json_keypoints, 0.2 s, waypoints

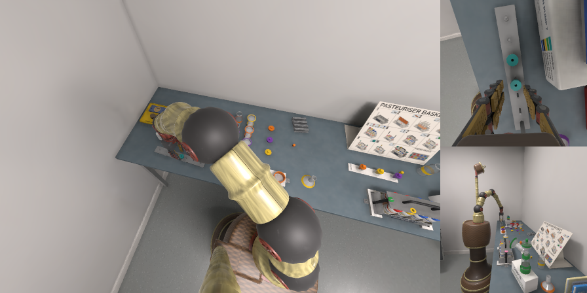R 343 555 72, 0 -1 -100, 99 -12 0, 40. Base. Camera 37 219 891, 45 14 -88, 30 -95 0
{"arm": {"points": [342.5, 556.4, 192.1, 312.9, 559.0, 72.0, 372.5, 551.9, 72.2]}, "base": [0.0, 0.0, 0.000]}

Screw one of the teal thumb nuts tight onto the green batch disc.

{"arm": {"points": [342.7, 553.3, 192.2, 313.3, 556.1, 72.0, 372.8, 548.2, 72.3]}, "base": [-0.1, -0.5, 0.000]}
